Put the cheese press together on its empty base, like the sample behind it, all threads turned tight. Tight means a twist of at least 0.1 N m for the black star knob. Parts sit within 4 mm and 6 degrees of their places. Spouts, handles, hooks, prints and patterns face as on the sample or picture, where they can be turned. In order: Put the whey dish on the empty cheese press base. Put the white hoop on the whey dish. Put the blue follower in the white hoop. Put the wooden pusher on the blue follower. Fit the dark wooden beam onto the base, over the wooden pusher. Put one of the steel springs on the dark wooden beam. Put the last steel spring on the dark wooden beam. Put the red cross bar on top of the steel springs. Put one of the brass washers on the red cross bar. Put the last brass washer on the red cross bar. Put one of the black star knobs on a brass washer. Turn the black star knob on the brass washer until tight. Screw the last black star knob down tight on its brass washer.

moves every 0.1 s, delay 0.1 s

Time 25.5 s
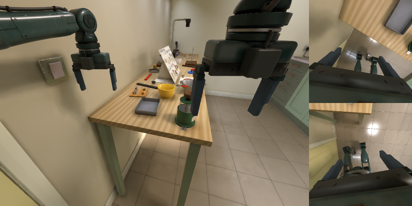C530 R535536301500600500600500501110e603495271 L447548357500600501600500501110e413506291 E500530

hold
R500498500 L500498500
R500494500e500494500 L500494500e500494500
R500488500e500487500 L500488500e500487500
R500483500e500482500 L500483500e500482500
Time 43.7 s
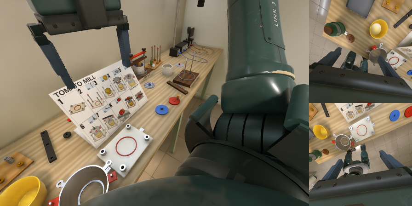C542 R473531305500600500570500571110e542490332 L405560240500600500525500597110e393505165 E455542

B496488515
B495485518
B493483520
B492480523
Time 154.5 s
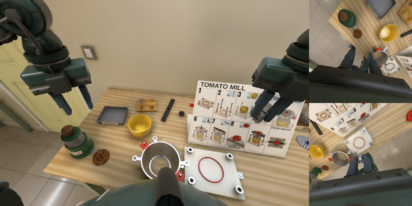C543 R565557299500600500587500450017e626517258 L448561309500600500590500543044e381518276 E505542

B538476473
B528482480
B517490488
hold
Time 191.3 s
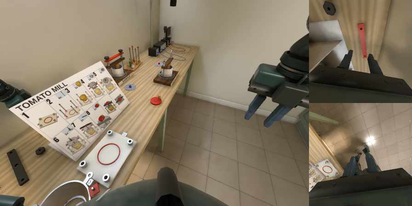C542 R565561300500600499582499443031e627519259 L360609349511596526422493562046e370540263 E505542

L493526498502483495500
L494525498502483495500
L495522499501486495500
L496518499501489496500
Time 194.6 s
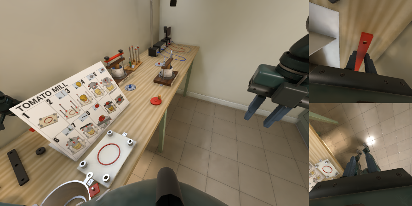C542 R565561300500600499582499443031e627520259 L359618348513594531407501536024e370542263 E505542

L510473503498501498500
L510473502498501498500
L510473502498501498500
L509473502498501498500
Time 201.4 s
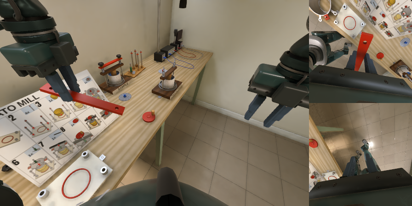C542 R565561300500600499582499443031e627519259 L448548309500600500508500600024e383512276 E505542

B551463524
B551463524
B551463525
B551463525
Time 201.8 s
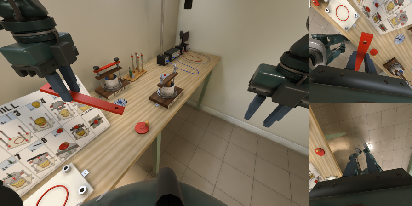C542 R565561300500600499582499443031e627519259 L448548309500600500508500600024e383512276 E505542

B551463524
B550464524
B548465524
B547466523
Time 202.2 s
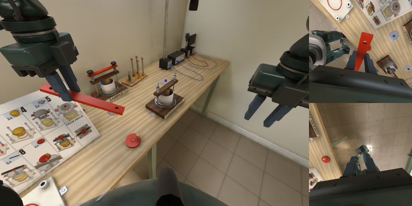C542 R565561300500600499582499443031e626519258 L448548309500600500508500600024e382512276 E505542

B545467521
B542469520
B539471519
B536473518
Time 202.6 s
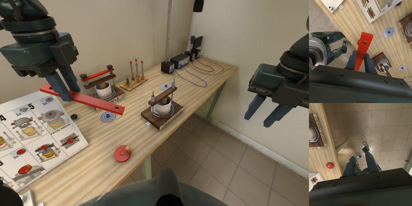C542 R565561300500600499582499443031e626519259 L448548309500600500508500600024e382512276 E505542

B533476516
B530478514
B526481513
B521484511
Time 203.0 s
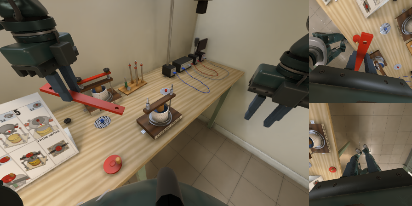C543 R565561300500600499582499443031e626519258 L448548309500600500508500600024e382512276 E505542

B517487508
B513490506
B509493504
B504497502
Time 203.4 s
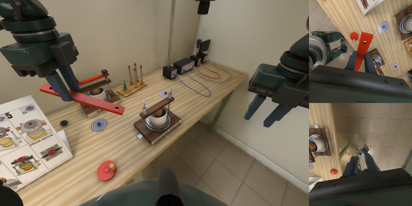C543 R565561300500600499582499443031e626519258 L448548309500600500508500600024e383512276 E505542

hold
hold
hold
hold
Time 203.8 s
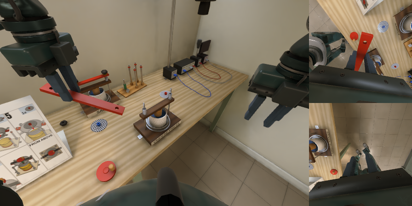C542 R565561300500600499582499443031e627519259 L448548309500600500508500600024e383512276 E505542

hold
hold
L501500501
L508504506501496499500
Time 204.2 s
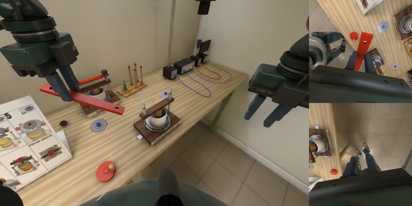C542 R565561300500600499582499443031e627519259 L448548309500600500508500600024e383512276 E505542

L517508513502492497500
L525512520503489496500
L531515526504487495500
L535517528504485494500
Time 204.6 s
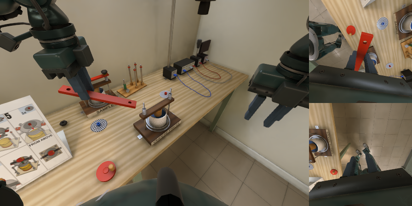C542 R565561300500600499582499443031e627519259 L458553317504600505492496600024e388511283 E505542

L537517529504484493500
L537517529503484492500e524497521
L537517530503484492500
L537517530503484492500
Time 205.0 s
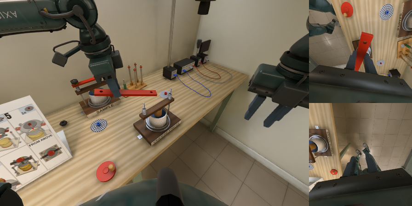C542 R565561300500600499582499443031e627519259 L474561330513599511467494594024e399510293 E505542

L537517529503484492500
L536518529503484492500
L535519529502484492500
L532520526501486492500
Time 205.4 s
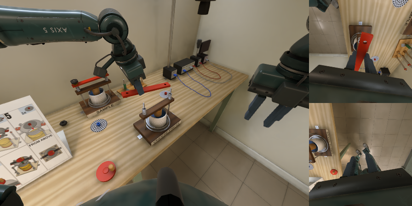C542 R565561300500600499582499443031e627519259 L490570343520596518445496583024e410513302 E505542

L528521522502488492500
L517519514502492494500e511506507
L506516506501496497500
L501509501500498499500
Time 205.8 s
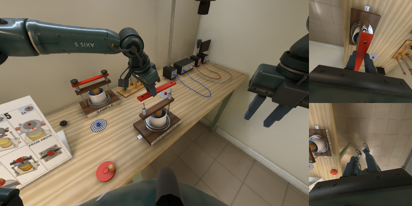C542 R565561300500600499582499443031e626519259 L498578350525594523435499576024e416516306 E505542

hold
hold
hold
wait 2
L500502499
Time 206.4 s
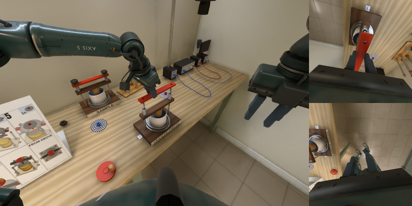C542 R565561300500600499582499443031e627519259 L498579350525594523434500575024e416516306 E505542

L500504499
L500505499
L500505499
L500505499
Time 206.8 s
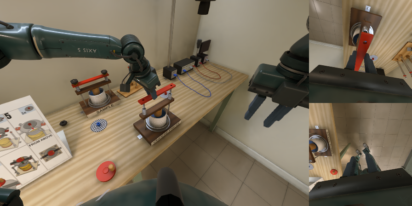C542 R565561300500600499582499443031e627519259 L498581349525594523434500575024e416517306 E505542

L500505499
L500504500
L500504500
L500504500
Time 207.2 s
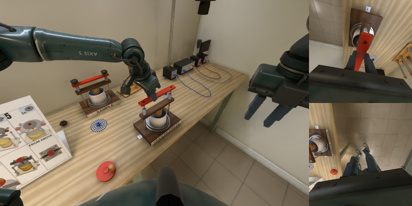C542 R565561300500600499582499443031e627519259 L498583349525594523434500575024e416518307 E505542

L500504500
L500503500
hold
hold
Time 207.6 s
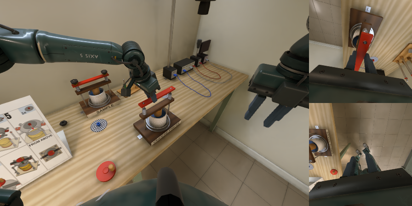C542 R565561300500600499582499443031e627519259 L498585349525594523434500575024e416519307 E505542

hold
L500500500501500499500
L500502501
L500504500
L500505500
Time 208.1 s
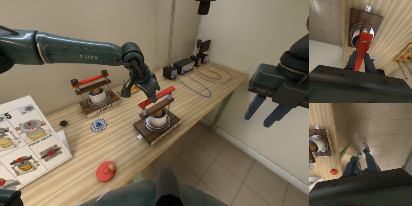C542 R565561300500600499582499443031e627519259 L498586349526594523434500575024e416519307 E505542

L500505500
L500505500
L500504500
L500504500
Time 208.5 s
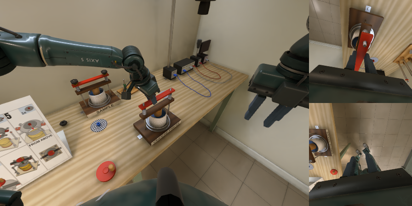C542 R565561300500600499582499443031e627519259 L498588349526594523434500575024e416520307 E505542

L500505500
L500505500
L500503500
hold
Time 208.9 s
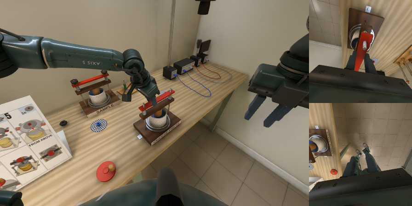C542 R565561300500600499582499443031e627519259 L498590349526594523434500575024e416521308 E505542

hold
L500499499500500500514
L500500500
L500500500
hold
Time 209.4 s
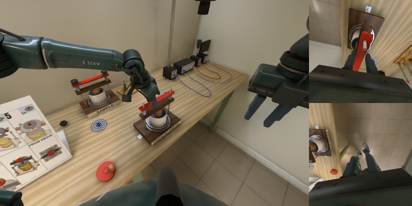C542 R565561300500600499582499443031e627519259 L498590349526594523434499575038e416521308 E505542

hold
hold
L500489500
L500478500
L497473498501504502500
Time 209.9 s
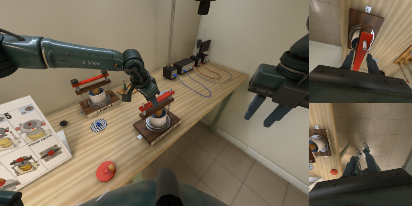C542 R565561300500600499582499443031e627519259 L498587349526594523434499575038e416520307 E505542

L493475495501508504500
L489479492501512505500
L486484489501516506500
L486487488502517506500
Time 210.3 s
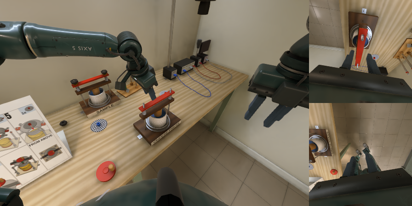C542 R565561300500600499582499443031e627519259 L494577346523595521446494584038e412516304 E505542

L486488488502517506500
L485490488501517506500e490493492
L484491488501517506500
L483492487501517505500
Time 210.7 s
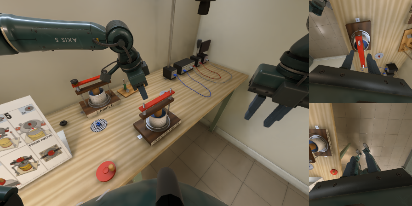C542 R565561300500600499582499443031e627519259 L488572341520596518470488595038e407513300 E505542

L483493486501518505500
L483494486501518506500
L483495487500517506500
L483495486500517505500
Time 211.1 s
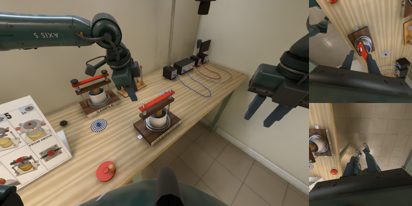C542 R565561300500600499582499443031e627519259 L481569336517597515495485599038e403513297 E505542

L482496486500517505500
L482496486500517505500
L483496486500518504500
L483496486499518504500
